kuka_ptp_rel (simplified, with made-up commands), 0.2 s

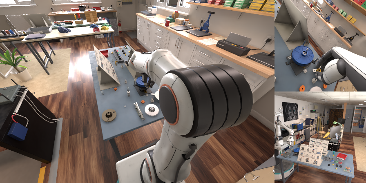R joints 9 -2 118 -57 59 65, 539 -179 160, 0 -1 -100, 40 -92 0, 8, tips 22 53 176, 33 83 178, 9 83 177, -14 60 80, -31 60 73. Torso joints 460. Base. Head -22 45. Camera 16 126 689, 66 -27 -71, -37 -93 0

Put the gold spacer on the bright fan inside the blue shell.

PTP_REL {A1 0.58, A2 4.64, A3 -8.80, A4 2.20, A5 1.65, A6 -6.88}
GRIP(0.0)
